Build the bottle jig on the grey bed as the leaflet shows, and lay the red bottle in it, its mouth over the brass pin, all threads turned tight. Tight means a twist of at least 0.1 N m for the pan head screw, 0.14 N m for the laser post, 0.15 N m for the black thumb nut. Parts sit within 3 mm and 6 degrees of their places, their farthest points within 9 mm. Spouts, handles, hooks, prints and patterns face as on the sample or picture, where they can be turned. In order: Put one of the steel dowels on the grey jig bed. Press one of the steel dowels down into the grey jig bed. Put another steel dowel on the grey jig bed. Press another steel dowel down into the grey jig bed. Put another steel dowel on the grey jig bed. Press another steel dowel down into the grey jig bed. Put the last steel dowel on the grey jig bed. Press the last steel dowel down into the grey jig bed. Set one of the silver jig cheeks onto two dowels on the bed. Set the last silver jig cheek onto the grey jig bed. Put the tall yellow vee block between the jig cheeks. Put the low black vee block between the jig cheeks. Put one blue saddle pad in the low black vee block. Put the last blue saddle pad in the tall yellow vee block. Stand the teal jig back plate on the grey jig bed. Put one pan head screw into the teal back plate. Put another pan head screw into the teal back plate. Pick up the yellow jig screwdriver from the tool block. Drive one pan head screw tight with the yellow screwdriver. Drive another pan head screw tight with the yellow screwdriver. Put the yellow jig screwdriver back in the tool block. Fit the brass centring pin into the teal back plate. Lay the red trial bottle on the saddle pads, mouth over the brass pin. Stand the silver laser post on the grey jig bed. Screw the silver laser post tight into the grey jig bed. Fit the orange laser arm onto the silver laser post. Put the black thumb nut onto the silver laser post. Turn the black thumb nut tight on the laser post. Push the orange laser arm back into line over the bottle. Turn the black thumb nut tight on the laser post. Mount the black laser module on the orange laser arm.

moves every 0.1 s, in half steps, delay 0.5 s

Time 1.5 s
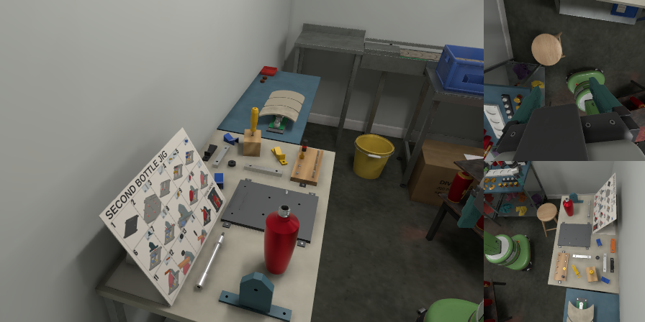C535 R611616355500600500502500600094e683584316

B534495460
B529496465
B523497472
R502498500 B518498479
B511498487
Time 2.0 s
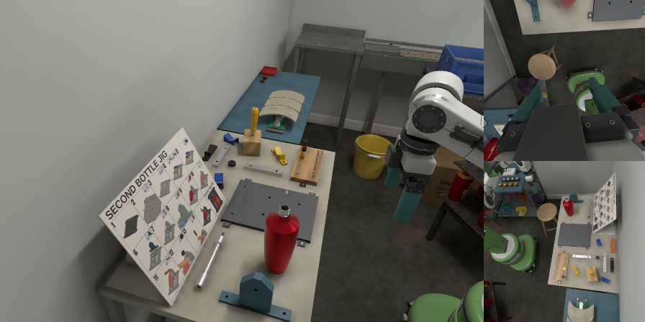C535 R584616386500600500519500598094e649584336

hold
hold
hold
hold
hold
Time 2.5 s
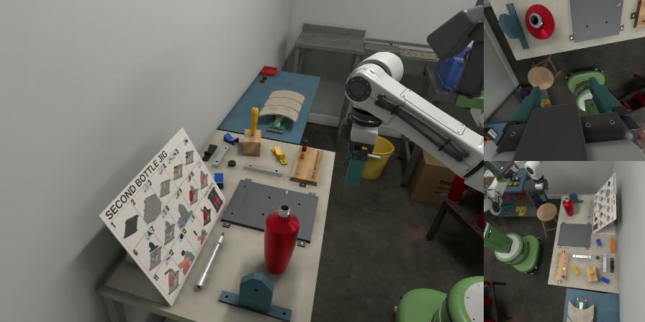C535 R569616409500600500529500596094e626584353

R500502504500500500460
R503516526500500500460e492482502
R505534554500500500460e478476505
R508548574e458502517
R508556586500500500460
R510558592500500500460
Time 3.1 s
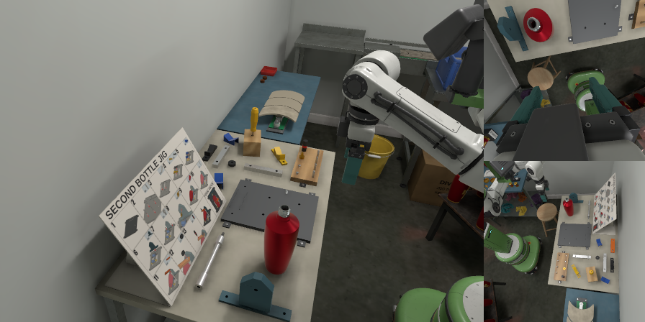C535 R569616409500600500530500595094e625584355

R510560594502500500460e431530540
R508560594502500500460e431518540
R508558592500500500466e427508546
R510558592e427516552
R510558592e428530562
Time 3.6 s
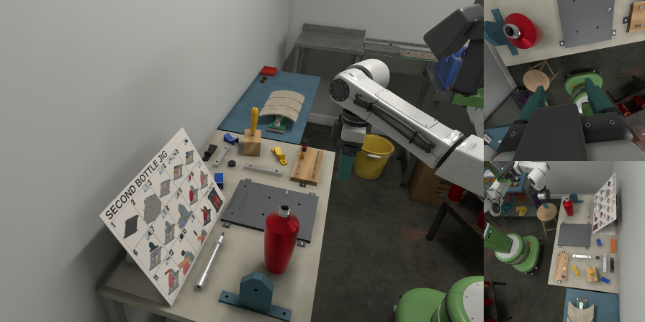C535 R570625424500600500530500596074e617584358

R510560592e432540570
R508560592e438544572
R508558592e444546577
R510558592e450546581
R510558592e454540585
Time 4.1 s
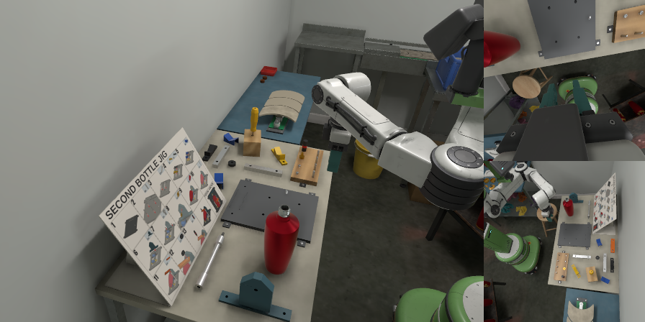C535 R573641448500600499530501596029e597589370

R510560592
R508560592
R508558592
R508558588
R508558580
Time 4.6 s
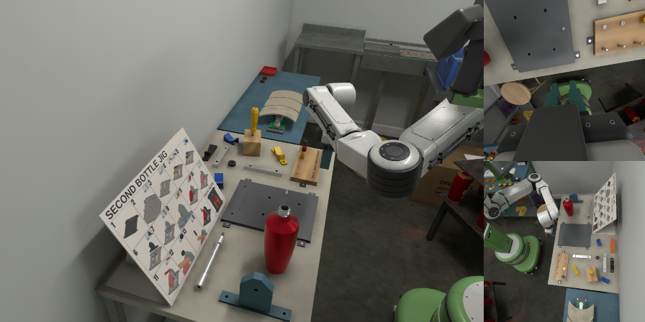C535 R575657473500600499530500596022e581601391

R507552556
R503544528
R500530510
R500518502
R500508500
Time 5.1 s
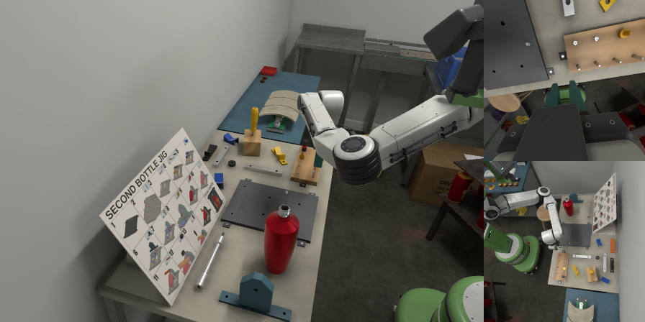C535 R577673497501600499530500596022e573612415

hold
R500500500
hold
hold
hold
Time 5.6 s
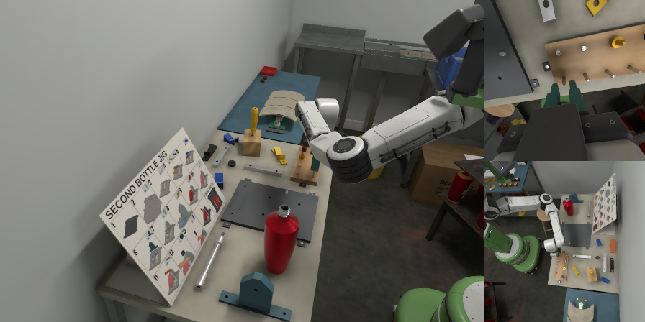C535 R578684505500600499530500596022e574618423

hold
R500514498
R500528498
R500534498500502502500
R500528500
R500516500
R500506500
hold
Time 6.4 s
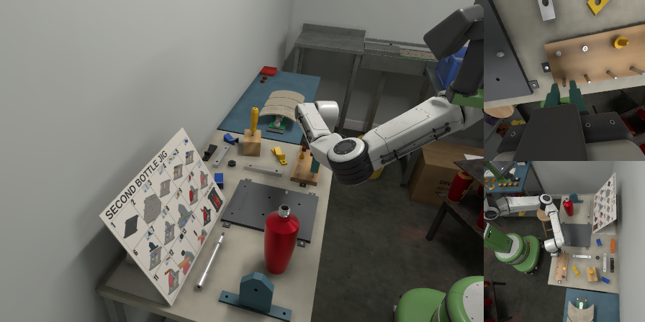C535 R578686505500600500530500596022e574619423

R500498500502500500478
R500498500
hold
hold
hold
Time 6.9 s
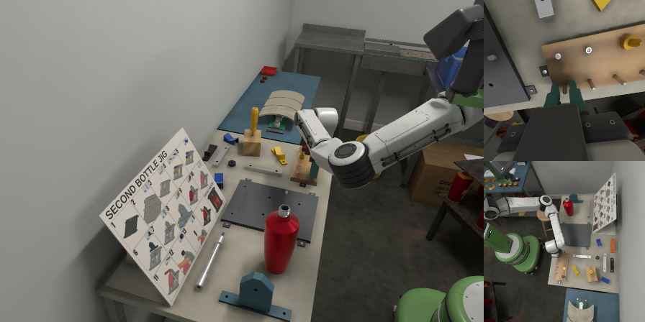C535 R578691505499600500530501595022e576621423

hold
hold
hold
R500474500
R500452496
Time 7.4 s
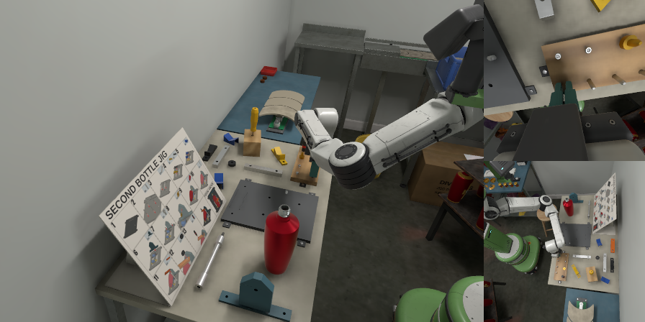C535 R578691505499600501530500595007e576622422

R491448480
R481458458
R470476431
R464492411
R458500403e528476411
R459502401
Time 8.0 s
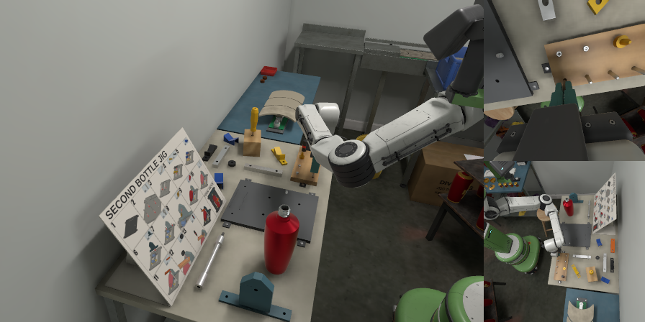C535 R578685504499600501531500595006e575620422

R459502401
R458500403
R457500401e540474431
R458502403e540474437
R460504405e539478445
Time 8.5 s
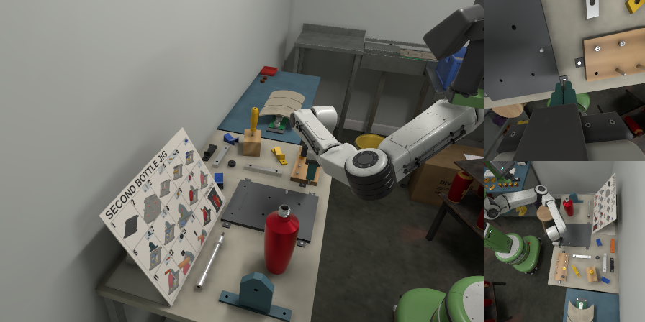C535 R568681483499600501531500595006e579614404

R464508413e537486455
R475518441
R487526472498500502500
R494524492
R498514498
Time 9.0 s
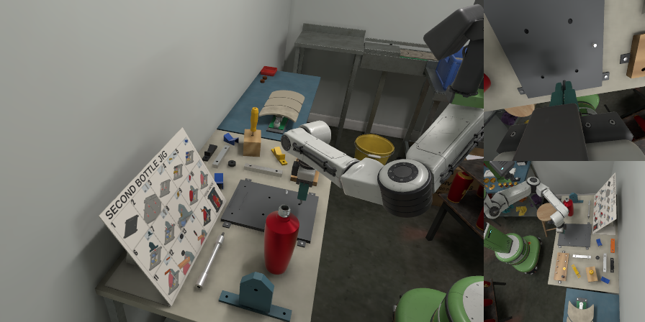C535 R558681458499600501530499595006e590608384

R500508500
R502504500
R502502500
hold
hold
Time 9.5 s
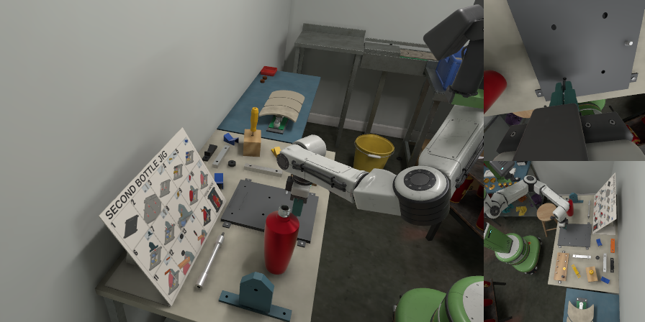C535 R553686447499600500531500595006e596608378

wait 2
R498504502
R498510502502500498500
R500516502
R500518500
R500518500
R500522500
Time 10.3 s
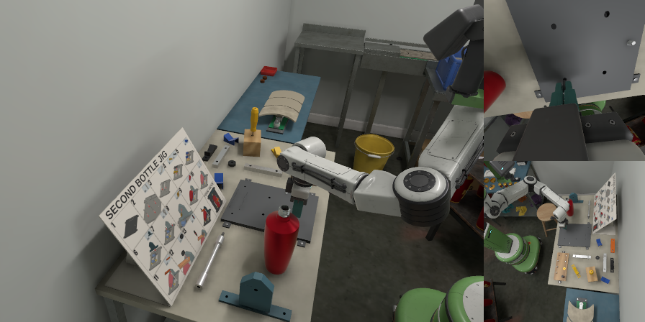C535 R553687447499600500530501595006e596609378

R500522500
hold
hold
R500510500
R500502500498500500510
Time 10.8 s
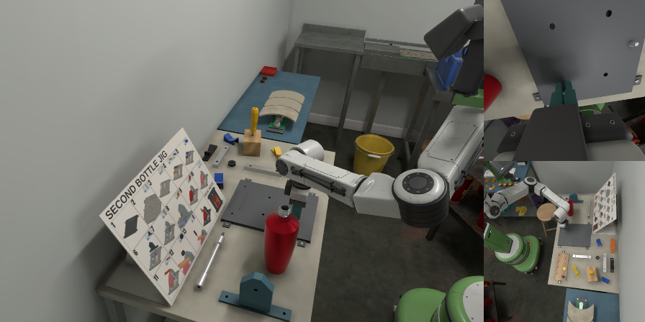C535 R553690447500600501530499595006e596611379

R500502500500500500508
hold
hold
R500500500
R500498500
R500494500
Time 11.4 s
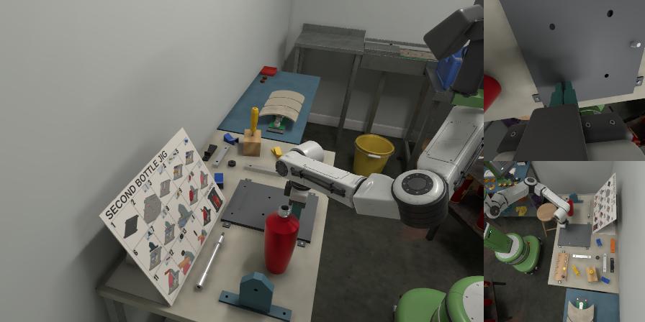C535 R553691447500600501531500595006e596611379

R500480500
R500466500498500500500e492476494
R500466494
R498474492
R498486494500500498500
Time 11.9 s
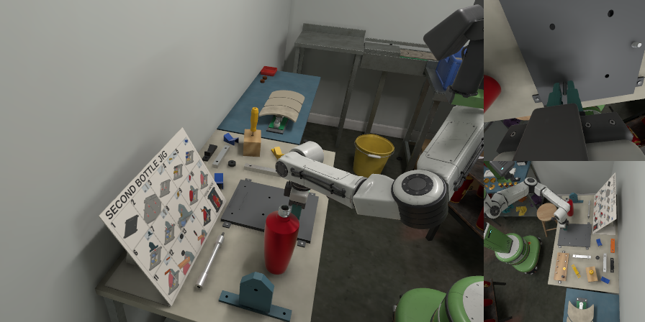C535 R552691447500600501530499595014e596611379

hold
hold
R502500500500500500486
hold
hold
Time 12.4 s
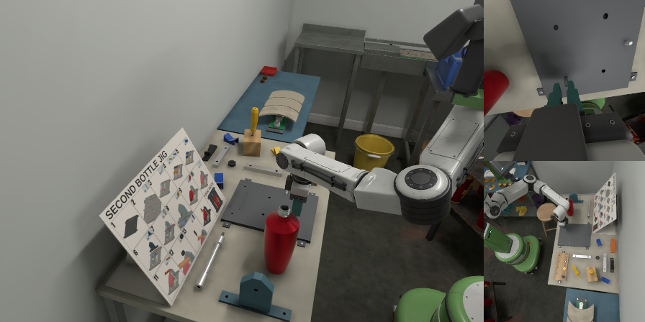C535 R552684446500600500531500595014e595607378

hold
hold
hold
R500502500
R500512500
R500522500
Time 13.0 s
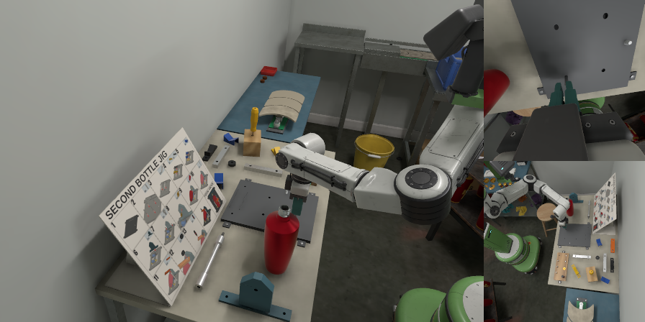C535 R552684446500600500531500595004e595607378

R500522500
R502526500
R502532498
R504536498
hold
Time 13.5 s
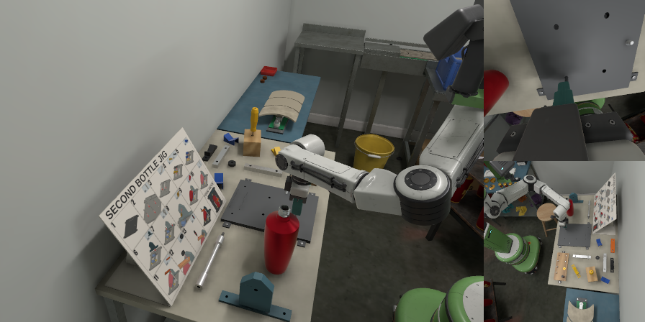C535 R552686446500600500531500595000e596607378

hold
R504506500
R508482508498500500522e492488502
R519472540e478488515
R532470575e465498533
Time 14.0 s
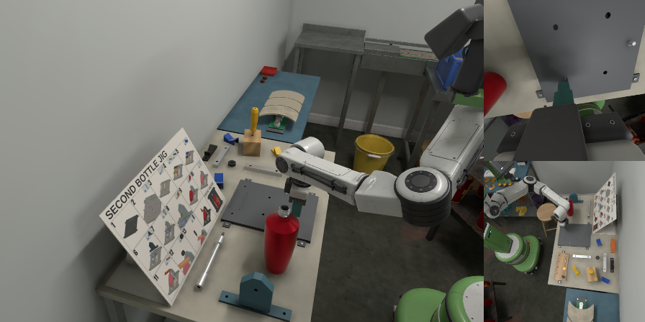C535 R552687446500600501531499595000e596609378

R540482597e457510551
R543488605e452516563
R543492607e452520573
R543492607500498500500e454522579
R545492607e456520585
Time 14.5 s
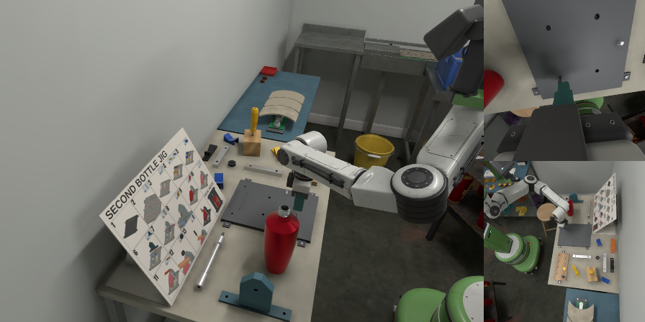C535 R555684452500600500531500595000e594608379

R545494607e460520593
R543492607e464518597
R543492607e469516601
R543492607e475514605
R541496601e481512602
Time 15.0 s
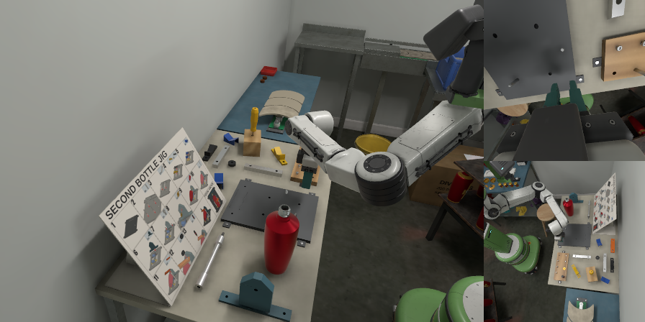C535 R566681479500600500530500595022e582612396

R534510577
R521524547
R507526520
R502518506
R500510500
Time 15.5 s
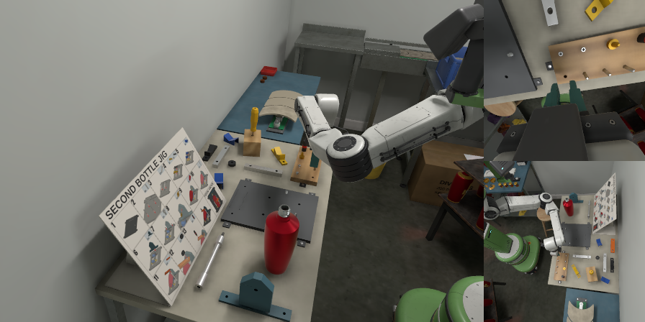C535 R578679507500600500530500595022e573616422

hold
R500502500
hold
hold
hold
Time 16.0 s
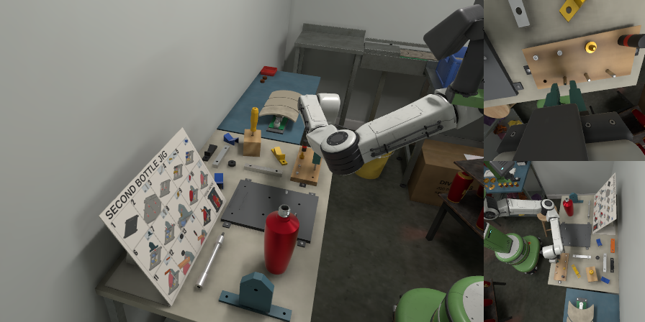C535 R581684516500600500530500595022e573620434

hold
R500514500
R500528500
R502532502
R500528502
R500518500
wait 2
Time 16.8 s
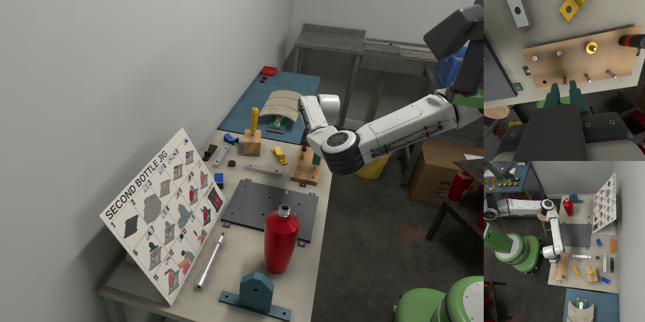C535 R581685516500600500530500595022e573621434

R500500500500500500478
hold
hold
hold
hold
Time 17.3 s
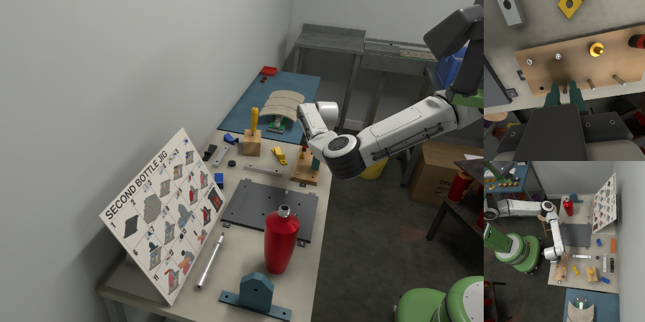C535 R581691516500600500530500595022e575623434

hold
hold
hold
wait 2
R500472500e490484500
R498448496e484472496
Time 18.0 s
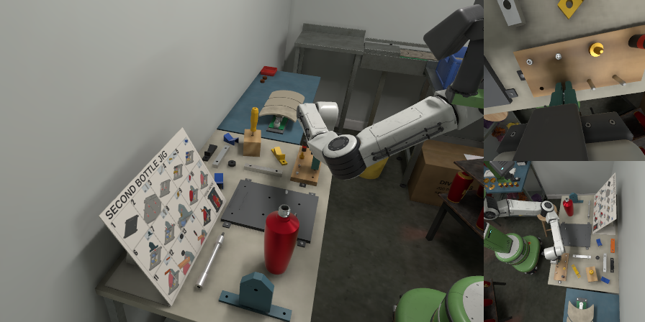C535 R581691516500600500530500595006e575623434

R483446480
R463462457
R444478437
R432492422
R426500416e510478422
R424500414e512476426
R426500414e516480432
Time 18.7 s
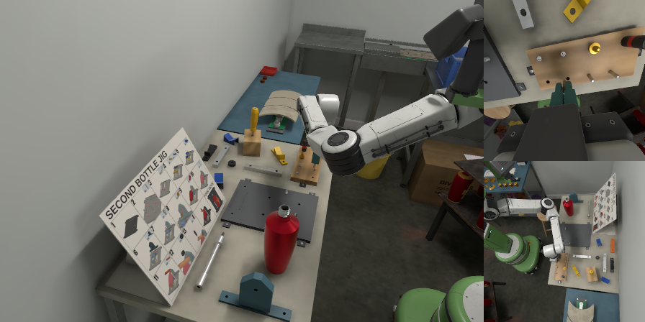C535 R579682514500600500530500595006e573619433

R426502414e518482438
R426502414e517482444
R426500414e517482450
R426500414e515484458
R426500416e513484464
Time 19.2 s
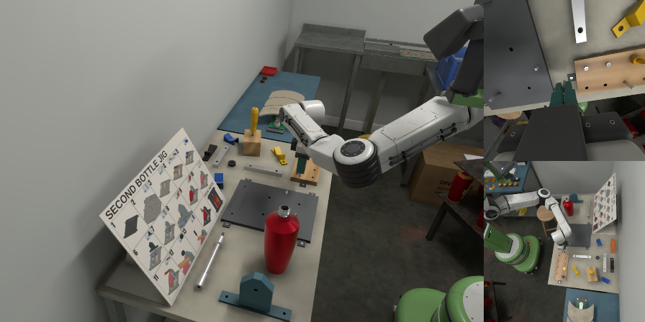C535 R561681493500600500530500595006e574614414

R426502416e511486470
R432502422
R450516441
R471528467
R488528488
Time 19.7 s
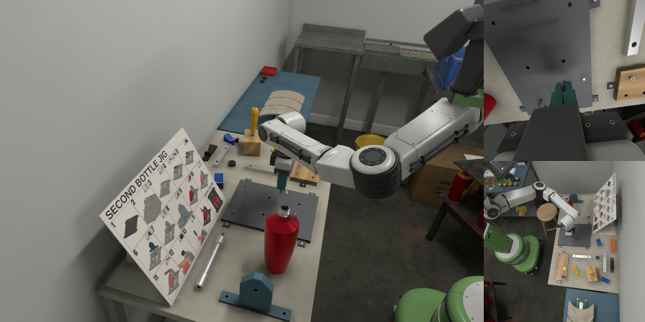C535 R541681470500600500530500595006e579609399

R496518496
R500508500
R500504500
hold
hold
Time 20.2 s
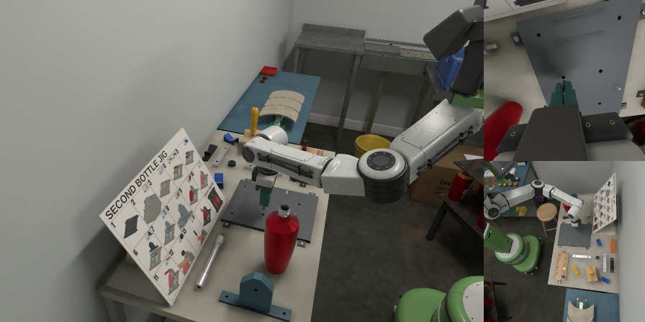C535 R528685455500600500530500595006e582609395

R502500502
hold
hold
hold
hold
R500504500
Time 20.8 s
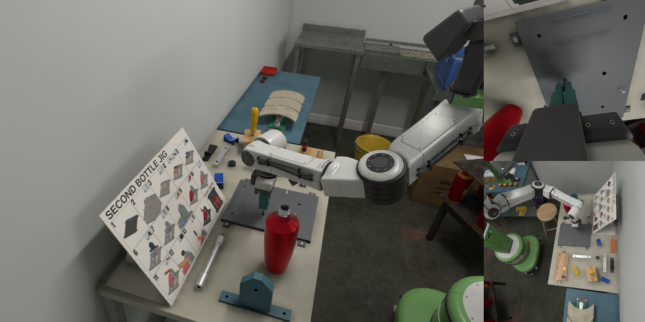C535 R527687455500600500530500595006e582610395

R500508500
R502514500
R502518500
R502520500
R500520500
R502520500
R502518498
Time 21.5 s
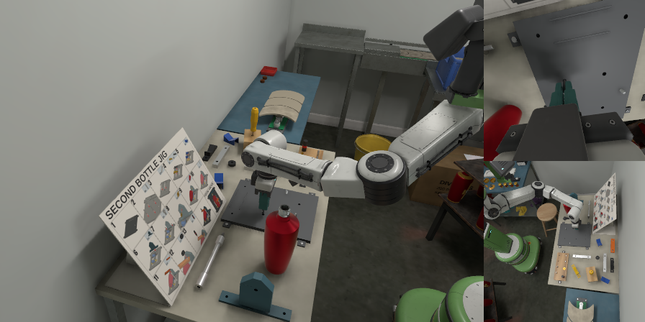C535 R528688455500600500530500595006e582611395

hold
hold
R502508500
R500502500500502500510
R500500500500500500508
